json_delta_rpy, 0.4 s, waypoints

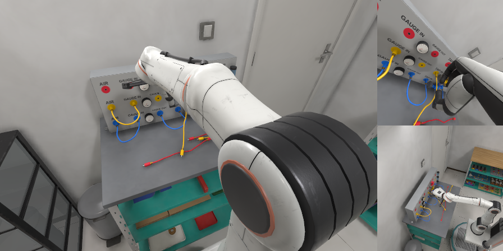R 655 -84 202, 16 -29 -94, 90 -35 26, 11, tips 24 43 155, 25 90 157, 8 62 105, -14 57 94, -31 55 85. Base. Head -23 38. Camera 20 122 586, 72 -31 -62, -40 -92 0

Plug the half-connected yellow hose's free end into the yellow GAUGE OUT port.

{"arm": {"position": {"x": -37.0, "y": 5.0, "z": -29.2}, "rotation": {"roll": 4.8, "pitch": 11.9, "yaw": 24.0}, "thumb": {"thumb_x": 0.3, "thumb_y": 0.9, "thumb_z": 0.3}, "index": {"index_x": -0.1, "index_y": -0.8, "index_z": -0.1}, "middle": {"middle_x": -0.1, "middle_y": 0.2, "middle_z": -0.2}, "little": {"little_x": 0.5, "little_y": 0.5, "little_z": -0.5}}, "base": {"forward": 0.1, "left": 0.0, "turn_left": 0.0}}
